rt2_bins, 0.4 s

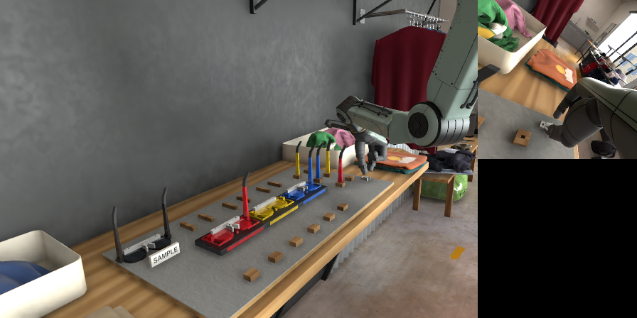R 590 -235 56, 0 -4 -100, 14 -99 4, 5, tips 20 39 148, 21 74 149, 8 52 89, -13 48 79. Base. Camera -265 715 436, 86 -44 -26, -47 -88 -5

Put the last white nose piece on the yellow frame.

0 129 128 126 128 128 128 241 128 126 129 128 130 129 128 128 128 128 128 128 128 128 128
